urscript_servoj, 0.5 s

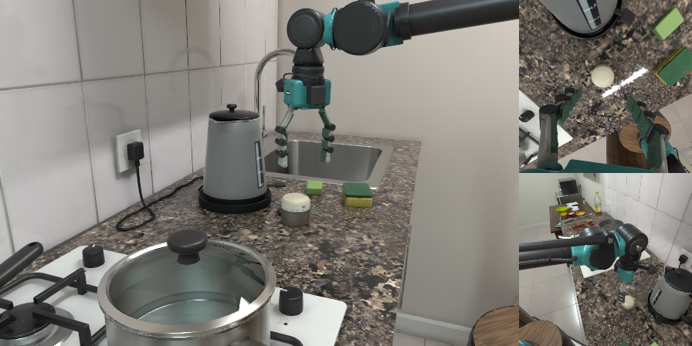R joints -44 10 99 0 90 46, 614 358 148, 0 0 -100, -3 -100 0, 86. Camera -141 791 378, 88 -38 -29, -40 -92 1
servoj([-0.7757, 0.1717, 1.7351, 0.0044, 1.5688, 0.8040])
rq_move(66)

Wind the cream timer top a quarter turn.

servoj([-0.7760, 0.1581, 1.7077, 0.0043, 1.5690, 0.8043])
